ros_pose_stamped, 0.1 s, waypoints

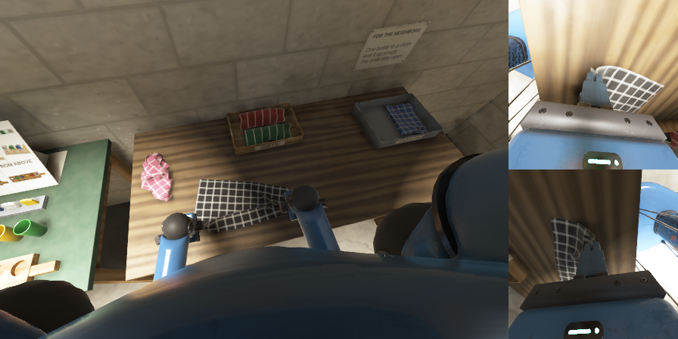R 297 -184 99, 17 0 -98, -98 0 -17, 3. L 300 173 53, 17 0 -98, 98 4 17, 3. Base. Camera 95 -13 836, 47 -9 -88, -19 -98 0
right_pose: {position: {x: 0.2968, y: -0.1842, z: 0.0993}, orientation: {x: -0.706, y: 0.703, z: -0.061, w: 0.063}}
right_gripper: {position: 0.0029}
left_pose: {position: {x: 0.2999, y: 0.1729, z: 0.0534}, orientation: {x: 0.688, y: 0.720, z: 0.061, w: 0.062}}
left_gripper: {position: 0.0027}
base: {forward: 0.0000, left: 0.0000, turn_left: 0.000}

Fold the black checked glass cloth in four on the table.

right_pose: {position: {x: 0.3105, y: -0.1705, z: 0.0996}, orientation: {x: -0.706, y: 0.703, z: -0.058, w: 0.061}}
right_gripper: {position: 0.0016}
left_pose: {position: {x: 0.3152, y: 0.1865, z: 0.0533}, orientation: {x: 0.688, y: 0.720, z: 0.061, w: 0.062}}
left_gripper: {position: 0.0036}
base: {forward: -0.0140, left: -0.0138, turn_left: 0.004}
